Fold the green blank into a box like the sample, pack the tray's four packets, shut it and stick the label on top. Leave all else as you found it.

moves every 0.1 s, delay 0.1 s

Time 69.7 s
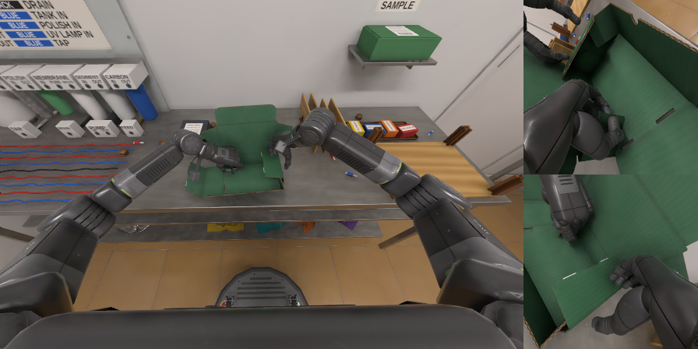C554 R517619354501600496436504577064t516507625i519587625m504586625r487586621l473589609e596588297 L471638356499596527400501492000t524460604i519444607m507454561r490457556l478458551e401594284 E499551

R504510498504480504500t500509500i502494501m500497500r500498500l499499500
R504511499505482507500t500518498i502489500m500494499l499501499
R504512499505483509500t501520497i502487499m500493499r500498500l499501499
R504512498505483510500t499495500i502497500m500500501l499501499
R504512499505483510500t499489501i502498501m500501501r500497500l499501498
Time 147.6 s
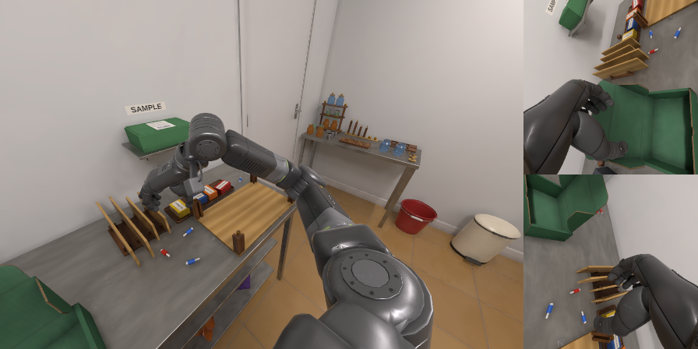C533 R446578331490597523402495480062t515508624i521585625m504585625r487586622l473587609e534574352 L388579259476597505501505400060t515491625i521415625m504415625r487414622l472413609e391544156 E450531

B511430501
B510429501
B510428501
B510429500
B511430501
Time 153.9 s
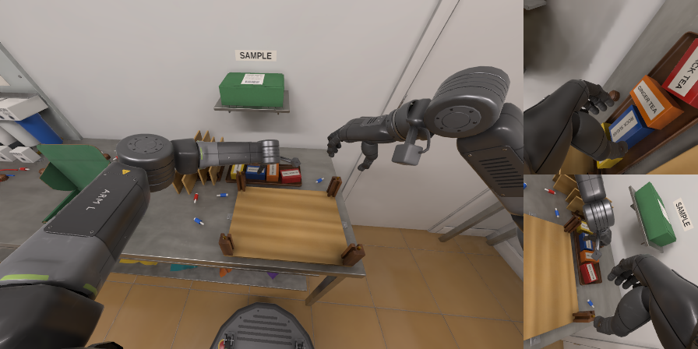C546 R555573334513597521427495568062t515508624i521585625m504585625r487586622l473587609e623569274 L498626386472594518487515402060t515491624i521415625m504415625r487414622l472413609e442561315 E504543

hold
hold
hold
L498498500
hold
hold
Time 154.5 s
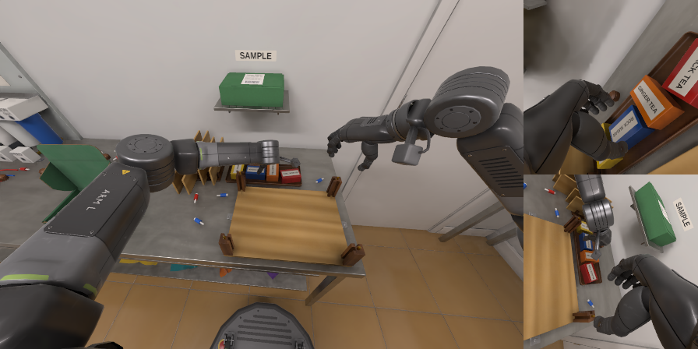C546 R555573334513597521427495568062t515508624i521585625m504585625r487586622l473587609e623569275 L498626386472594518487515402060t515491624i521415625m504415625r487414622l472413609e442561315 E504543

hold
L494509505499500499500
L490519510498500499500
L489525509497499498500
L492522504496499497500
L494520501495499497500e503509499
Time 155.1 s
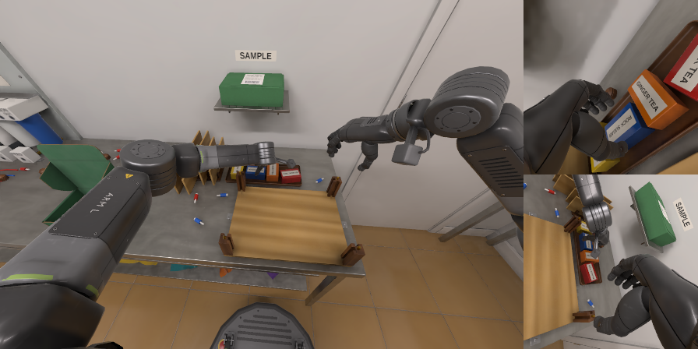C546 R555573334513597521427495568062t515508624i521585625m504585625r487586622l473587609e623569275 L495632389473595516487513402060t515491625i521415625m504415625r487414622l472413609e442565314 E504543

L494518500495499497500
L497511499497499498500
L498504499
hold
Lt500498500i500503500m500502501r500503500l500503500
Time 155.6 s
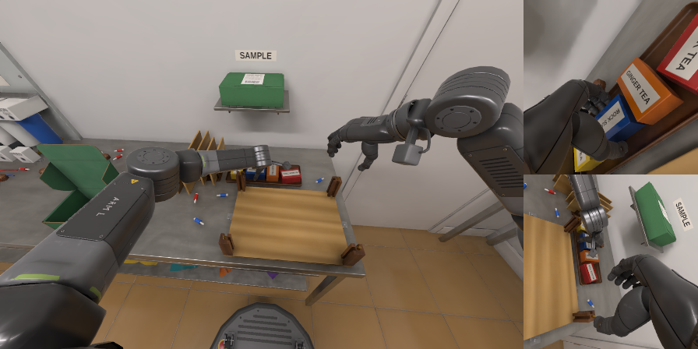C546 R555573334513597521427495568062t515508624i521585625m504585625r487586622l473587609e623569275 L494639389476597509489507401060t515491624i521415625m504415625r487414622l472413609e442568314 E504543

Lt500495500i500505500m500505501r500505500l500505500
Li500505500m500505500r500505500
Lt500496500i500505500m500505500r500505500l500504500
Lt500496500i500505500m500505500r500505500l500505500
Lt500501500i500501500m500505500r500505500
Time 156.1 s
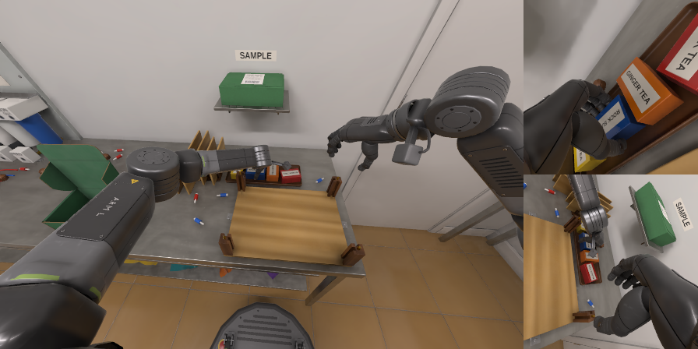C546 R555573334513597521427495568062t515508624i521585625m504585625r487586622l473587609e623569275 L494639389476597509489507401050t515487625i521421625m504421626r487421622l472419609e442568314 E504543

Lt500497500i500501500m500500499r500505500l500505500
Lt501490499i500503500m500500499r500501500
Lt501484498i500507499m500501499r500501500
Lm500503500
Lt500485498i500509499m500506499l500502500
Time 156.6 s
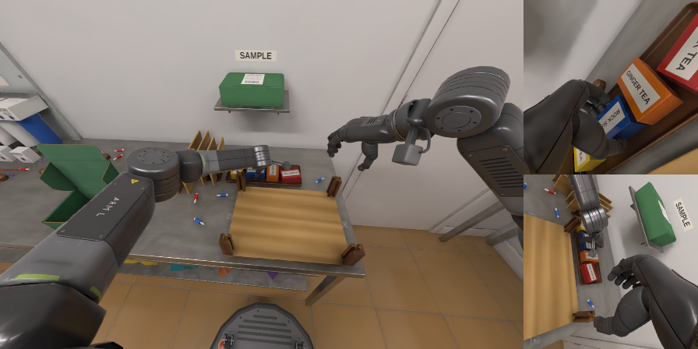C546 R555573334513597521427495568062t515508624i521585625m504585625r487586622l473587609e623569275 L494639389476597509489507401047t516485624i521423625m504423625r487423622l472425609e442568314 E504543

L499499500
hold
Lr501503499
L500499500
hold
L499498500
L499495499r500501500
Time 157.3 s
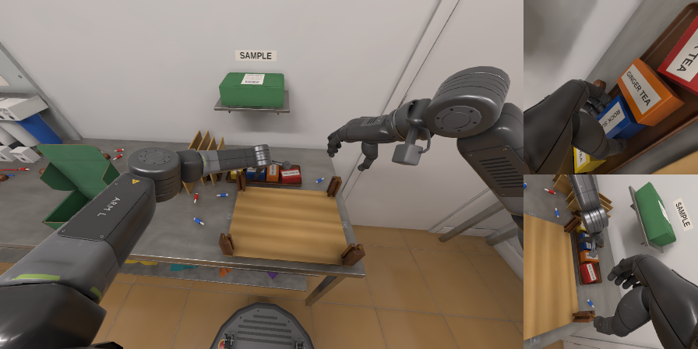C546 R555573334513597521427495568062t515508624i521585625m504585625r487586622l473587609e623569275 L494639389476597509489507401047t515485624i521423625m504423625r488423621l472427609e443568314 E504543

L499488499
L499473497
L498457495
L498445491e485469502
L498443486e485466501
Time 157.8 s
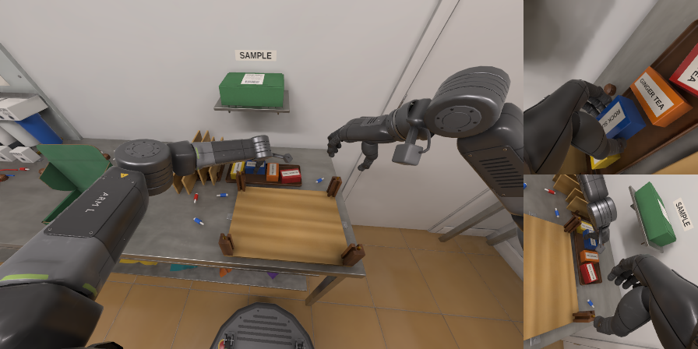C546 R555573334513597521427495568062t515508624i521585625m504585625r487586622l473587609e623569274 L494627388477597509489507401047t515485624i521423626m504423625r488423622l472427609e440564314 E504543

L495445482500501500500e481469499
R498501502500501500500 L492449479499502500500e479471497
R490511517502507500500 L486456475499504500500e472474494
R480521534503514500500 L481462470499506500500
R474528544503518499500 L475469467500508500500
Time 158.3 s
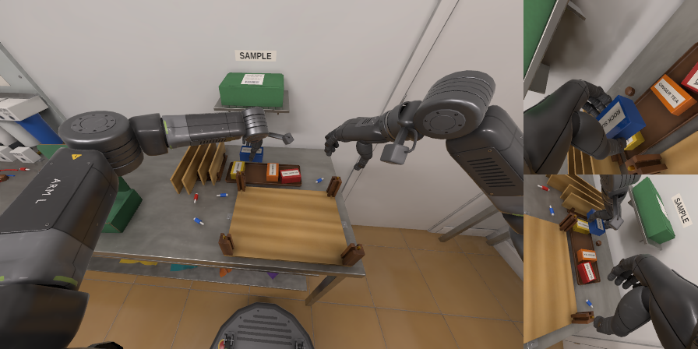C546 R553576338514597521431494572062t515508624i521585625m504585625r487586622l473587609e621570276 L490603378477597510485507401047t515485624i521423626m504423625r488423622l472427609e429548313 E504543

R473529546504519499500 L473472466500509500500
R474529546505520499500 L472473464499510500500
R475529546505520499500 L473473463499510500500e457487478
R476529546505519499500 L473473464499510500500t499485498e458487475
R476530544504518500500 L473474465499510500500e462489474
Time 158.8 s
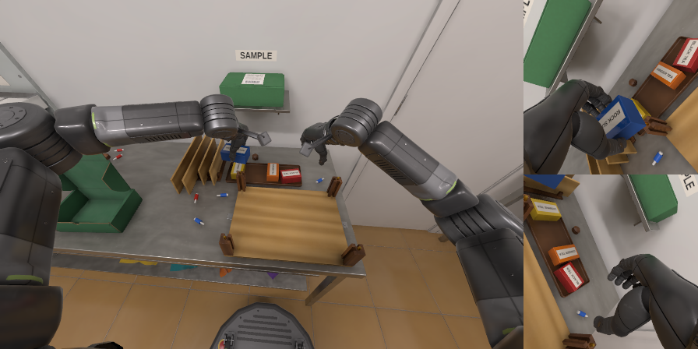C546 R541591361522595521458490590062t515508624i521585625m504585625r487586622l473587609e605577290 L478589361479597514470507405047t515485624i521423626m504423625r488423622l472427609e408541304 E504543

R477534539504516500500 L473474465499509500500e463492472
R479536533504513500500 L474472464500509500500e463492469
R481543523503508499500 L474474464500510500500
R484545515502505500500 L476474466500510500500
R486550509 L484483477
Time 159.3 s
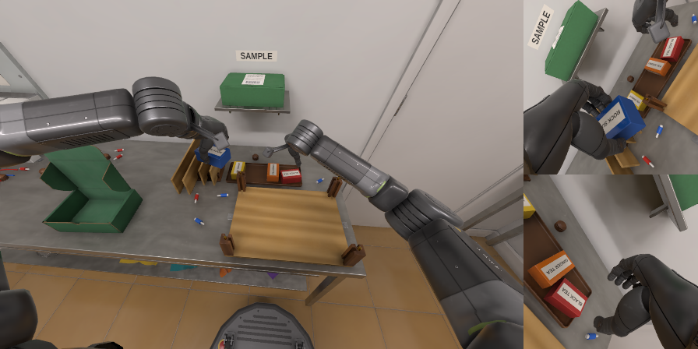C546 R531610378527594520479486597062t515508624i521585625m504585625r487586622l473587609e586583298 L465577344482597518454508411047t515485624i521423626m504423625r488423622l472427609e390537289 E504543

R488548507
R492532504
L502499501
hold
hold
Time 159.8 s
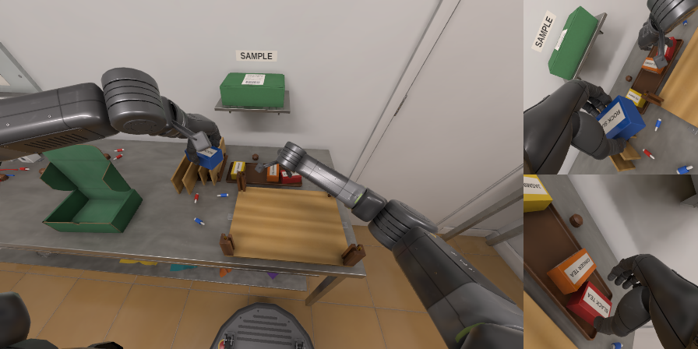C546 R526625381527594520480485597062t515508624i521585625m504585625r487586622l473587609e579591297 L463574340482597518451507413047t515485624i521423626m504423625r488423622l472427609e385537284 E504543

hold
R501499499
hold
R503500500 L503499499
hold
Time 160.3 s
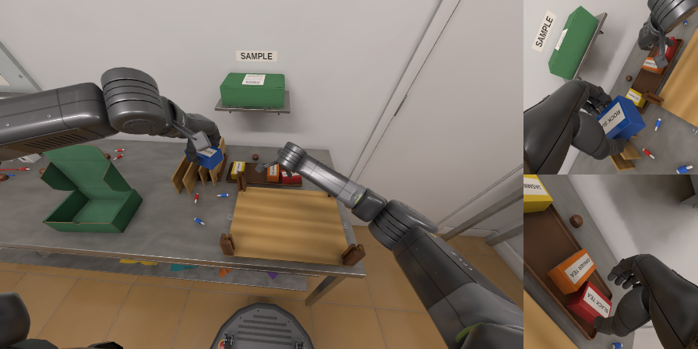C546 R526625381527594520480485597062t515508624i521585625m504585625r487586622l473587609e579591297 L462574340482597518451507413047t515485624i521423626m504423625r488423622l472427609e385537284 E504543

hold
hold
R506509504499500500500
R511519509498501501500e500501500
R512524509496501502500
R509521506496501502500
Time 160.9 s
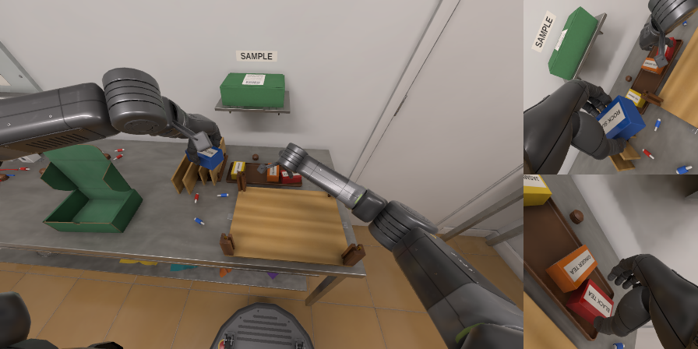C546 R528629383526595519480486597062t515508624i521585625m504585625r487586622l473587609e579592297 L463574340482597518451507413047t515485624i521423626m504423625r488423622l472427609e385537284 E504543

R506520501495501503500
R504518500496501503500
R503511499497501502500
hold
hold
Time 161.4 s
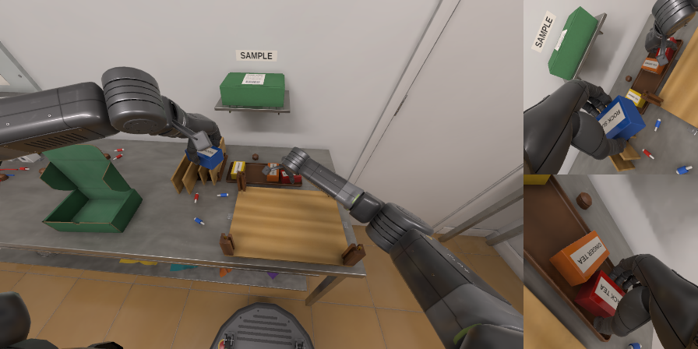C546 R531639384523597511482493598062t515508624i521585625m504585625r487586622l473587609e578593296 L463574340482597518451507413047t515485624i521423626m504423625r488423622l472427609e385537284 E504543

Rt500504500i500496500m500497500r500497500l500497500
Rt500506500i500494500m500495500r500495500l500495500
R501499500t500506500r500495500l499495500
Rt500505500i500495500m500495500r500495500l499495500
Rt500504500i500495500m500495500r500495500l500495500 Lt501485498
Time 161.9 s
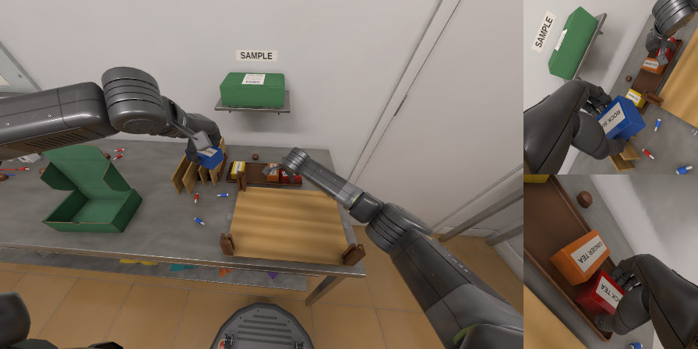C546 R531639384523597511483493598051t515514624i521580625m504581625r487581622l473582609e578593296 L463574340482597518451507413047t515485624i521423626m504423625r488423622l472427609e385537284 E504543

Rt500499500i500501500m500495500r500495500l500495500
Rt500502500i500499500m500501500r500495500
Rt501509500i500497500m500501500r500499500
Rt501514499i500493500m500498500r500498499
Rt501515498i500493499m500497499r500497499
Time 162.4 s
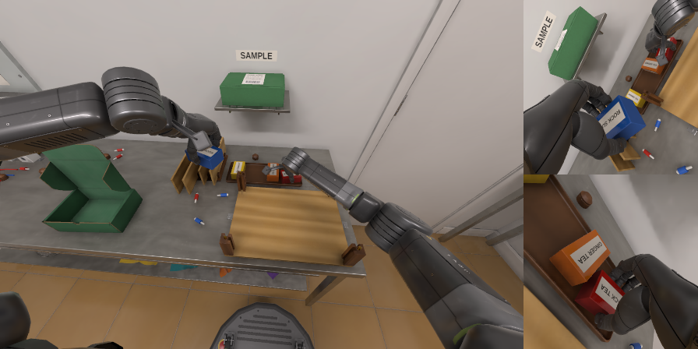C546 R531639384523597511483493598049t515514624i521578625m504579625r487577622l472576609e578593296 L463574340482597518451507413047t515485624i521423626m504423625r488423622l472427609e385537284 E504543

Rt500515498i500491499m500495499l500499500
Rl500498500
Rt500515498
hold
R501499500
hold
R501498500
R501495499
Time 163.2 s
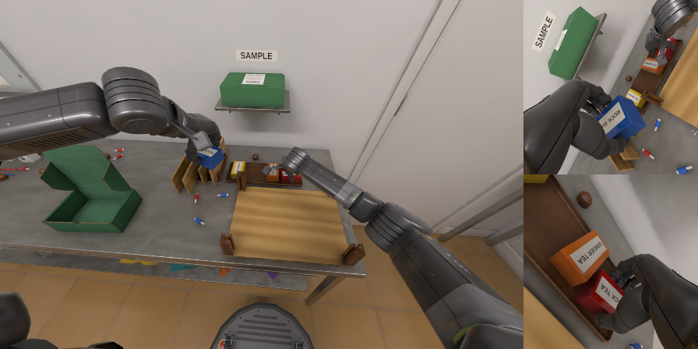C546 R531639384523597511483493598047t515515624i521577625m504577625r487577622l472574609e577593296 L463574340482597518451507413047t515485624i521423626m504423625r488423622l472427609e385537284 E504543

R501489499
R500473497
R500457495
R500446491e510480507
R500444486e511479507
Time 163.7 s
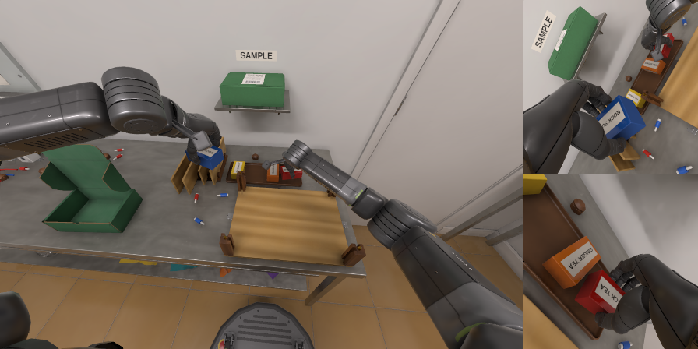C546 R531630384523597511483493598047t515515624i521577625m504577625r487577622l472574609e579590297 L463574340482597518451507413047t515485624i521423626m504423625r488423622l472427609e385537284 E504543

R502444481e514479505
R505447476500499500500
R511453470500497500500
R516460465499496500500
R522465460499495500500
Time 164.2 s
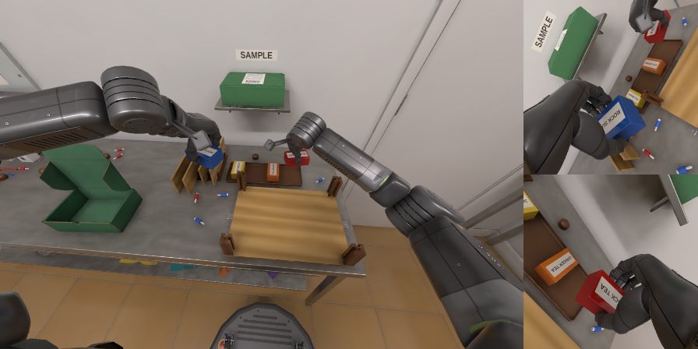C546 R533604374523597512481492598047t515515624i521577625m504577625r487577622l472574609e587581298 L463574340482597518451507413047t515485624i521423626m504423625r488423622l472427609e385536284 E504543

R524467457499494500500
R525468456500493500500
R525469456499494500500
R525469456499494500500
R525469456499494500500e531485480
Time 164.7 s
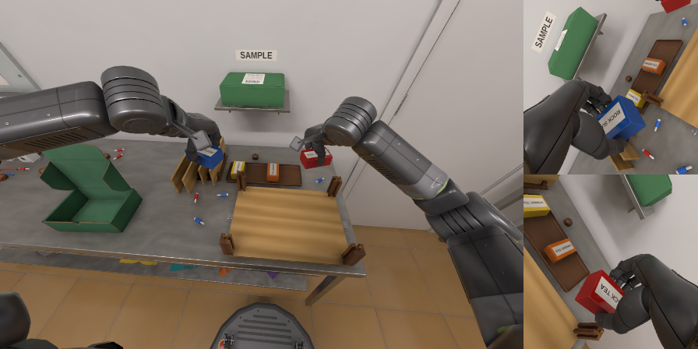C546 R544587354522597514471492595047t515515624i521577625m504577625r487577622l472574609e603577291 L463573340482597518451507413047t515485624i521423626m504423625r488423622l472427609e385536284 E504543

R525469456499493500500
R523470459499494500500
R515480472
R506492488
R501499498499499500500t499515498r501497500
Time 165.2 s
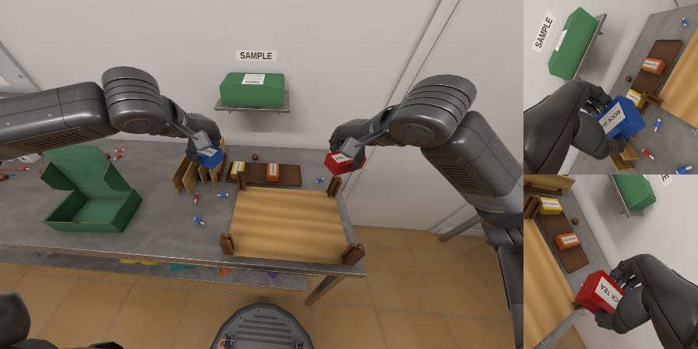C546 R555574335520597516462493592047t515515624i521577625m504577625r487577622l472574609e616571283 L463574340482597518451507413047t515485624i521423626m504423625r488423622l472427609e385537285 E504543

hold
R500499500500500500500
hold
hold
B500503500
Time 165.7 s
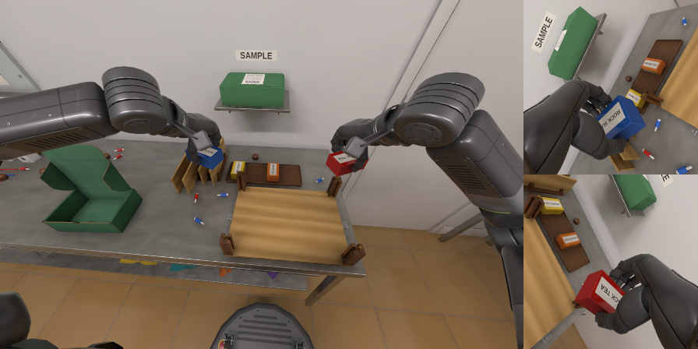C546 R555574335520597515462493592047t515515625i521577625m504577625r488577622l472574609e617571282 L463574340482597518451507413047t515485624i521423626m504423625r488423622l472427609e385537284 E504543

B499509500
B498516501
B498523501
B497530501
B497536501
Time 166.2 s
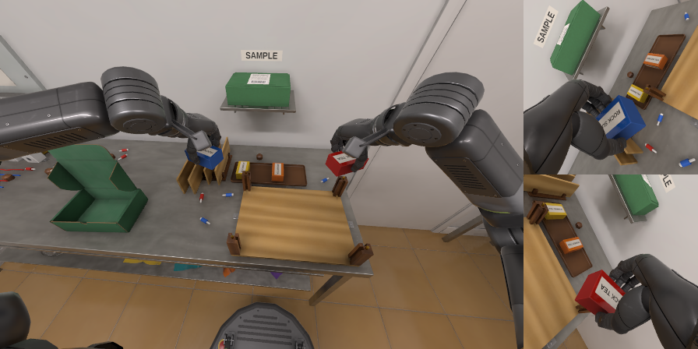C546 R555574335520597516462493592047t515515625i521577625m504577625r488577622l472574609e617571282 L462573340482597518451507413047t515485625i521423626m504423625r488423622l472427609e385537284 E504543

B496541501
Lt499485498i499508499m501504500 B496546501
B495551501
B494556502
B494560502
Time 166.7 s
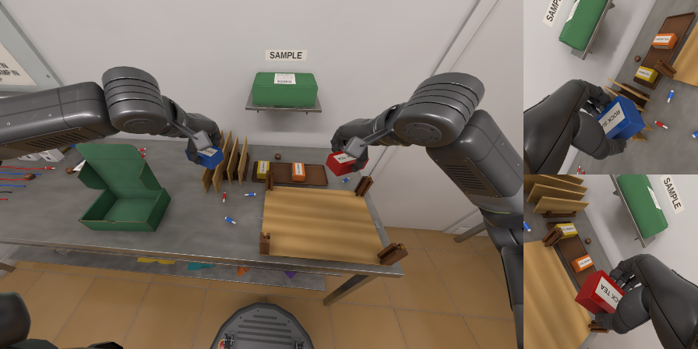C546 R555574335520597515462493592047t515515625i521577625m504577625r488577622l472574609e619571282 L463574340482597518451507413047t515485624i521423626m505423626r488423622l472427609e387536284 E504543

B494563502
B494566502
B493568503
B493569502
B493569502
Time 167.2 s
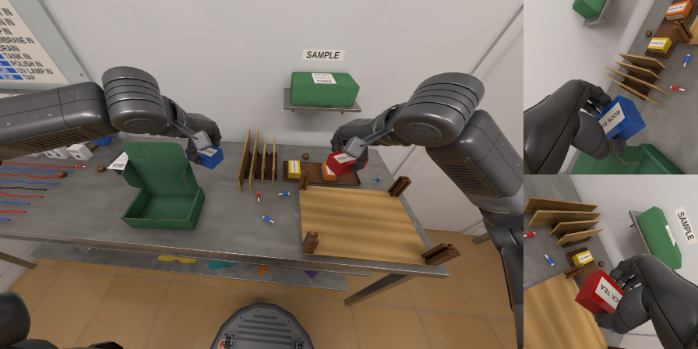C546 R555574335520597515462493592047t515515625i521577625m504577625r488577622l472574609e620571282 L463574340482597518451507413047t515485624i521423626m505423626r488423622l472427609e389536284 E504543

B493571502
B493570502
B494568502
Lt501485498m500505499r499502500 B494567502
B494564502
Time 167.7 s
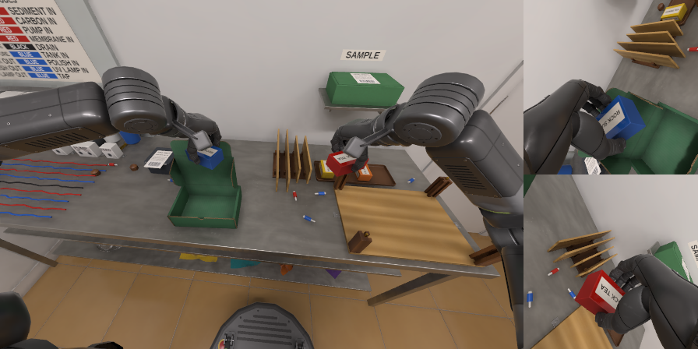C546 R555574335520597515462493592047t515515625i521577625m504577625r488577622l472574609e621571282 L463574340482597518451507413047t515485624i521423626m505423626r488423622l472427609e389537285 E504543

B494561502
B494557502
B495552502
B495547502
B496543501
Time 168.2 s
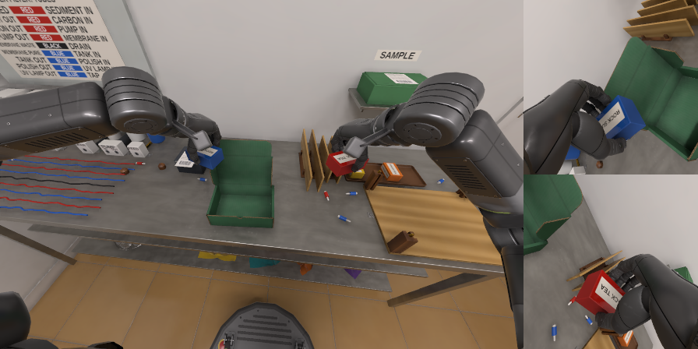C546 R555574335521597516462493592047t515515625i521577625m504577625r488577622l472574609e620571282 L463574340483597518451507413047t515485624i521423626m504423626r487423622l472427609e388537285 E504543

B496537501
B497531501
B498524501
Rt501516498m501497500 B499518500
B499511500
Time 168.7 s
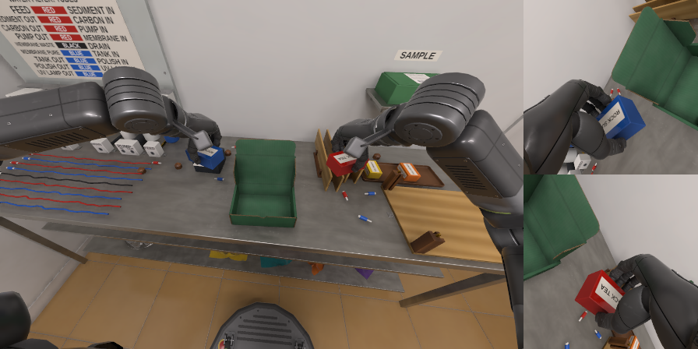C546 R556574335521597516462493592047t515515625i521577625m504577625r488577622l472574609e619571282 L463574340483597518451507413047t515485624i521423626m504423626r487423622l472427609e387536285 E504543

hold
hold
hold
E499506
E496522
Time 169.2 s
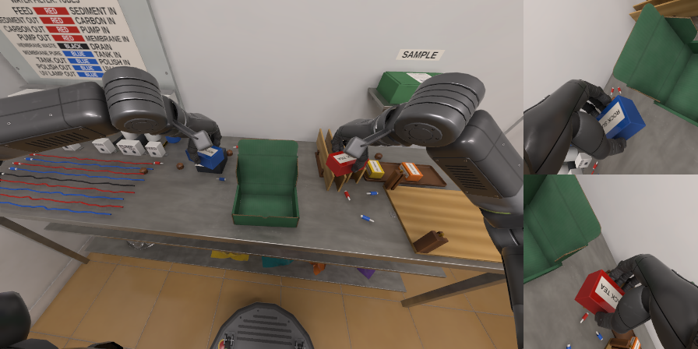C546 R555574335520597515462493592047t516515625i521577625m504577625r488577622l472574609e616571282 L463574340482597518451507413047t515485624i521423626m504423626r487423622l472427609e385536285 E504543

E494537
E494539
Lt500485498i500508499r501503499
hold
hold
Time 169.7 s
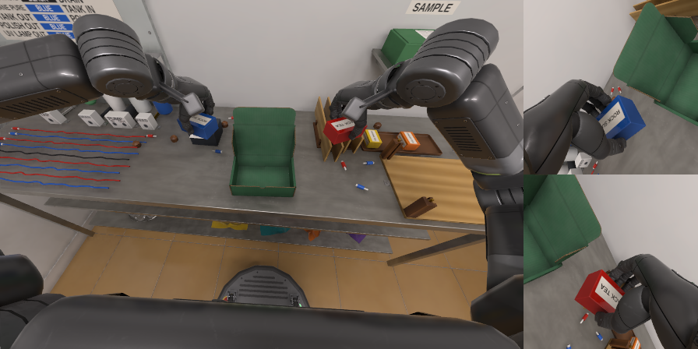C555 R553571338520597516460493591047t516515625i521577625m504577625r488577622l472574609e615568287 L460570341482597517453507412047t515485624i521423626m504423626r487423622l472427609e384533284 E503552

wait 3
Lt499485498r500501500
L508504495
L524516486500498500500
L539528478500497500500
L545532475500497501500
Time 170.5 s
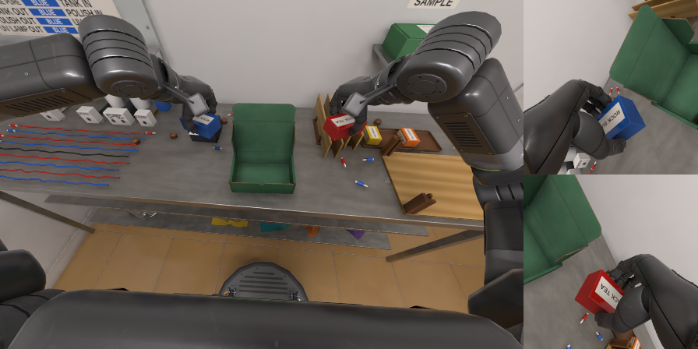C555 R552570338520597516459493591047t516515625i521577625m504577625r488577622l472574609e615567287 L464573340482597517454507411047t514485624i521423626m504423626r487423622l472427609e386533286 E503553

L544532478500496501500e541501536
L539532484500494500500
L532533494500491500500
L524535504500488500500
L517535514500486500500
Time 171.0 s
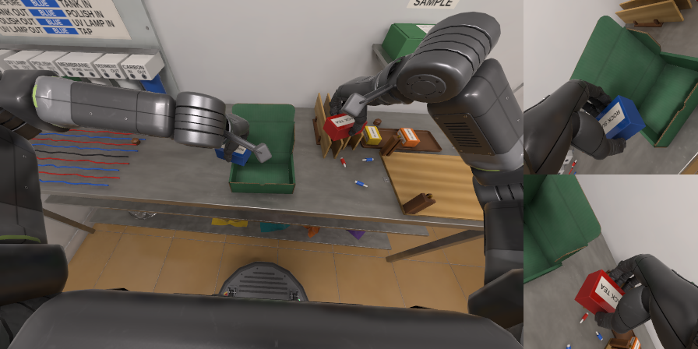C555 R552571338520597516459493591047t516515625i521577625m504577625r488577622l472574609e615567287 L484590331479597515463506407047t514485624i521423626m504423626r487423622l472427609e405536303 E503553

L512535521500484500500e533521517
L511536524501483500500e532521514
L510535525501483499500t501485498e532522512
L508537523501486499500e526523508
L502547519500492500500e516528505
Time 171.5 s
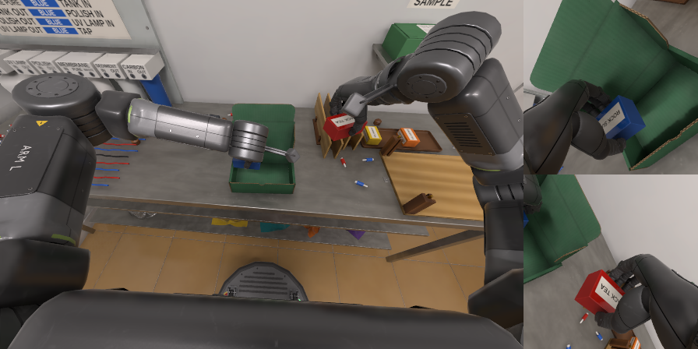C555 R552570338520597516459493591047t516515625i521577625m504577625r488577622l472574609e615567287 L491608341476597509489507401047t515485624i521423626m504423626r487423622l472427609e422546312 E503553

L498547514e508527501
L496548507e506527500
L498540503
L499527500
L499516500t500491499i500504499m500503499r500501500
